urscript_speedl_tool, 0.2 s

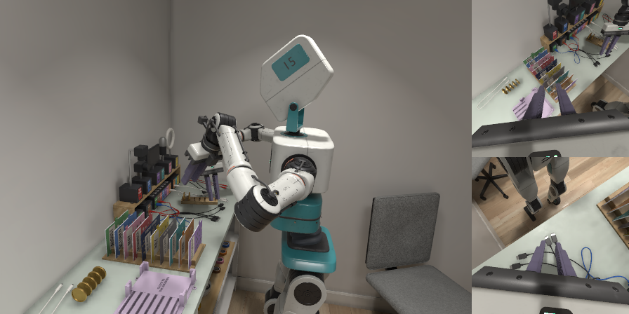R -71 659 1476, 20 94 -26, -79 0 -61, 26. L -134 398 1035, -42 82 39, 68 0 73, 30. Base. Camera 767, 2 29 96, 100 -5 0

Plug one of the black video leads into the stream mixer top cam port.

speedl(in_tool([0.044, -0.034, 0.049, 0.26, 0.28, -0.61]), a=5) # right
rq_move(203) # right
speedl(in_tool([0.000, 0.000, 0.000, 0.00, 0.00, 0.00]), a=5) # left
rq_move(195) # left
set_base([0.000, 0.000, 0.00])
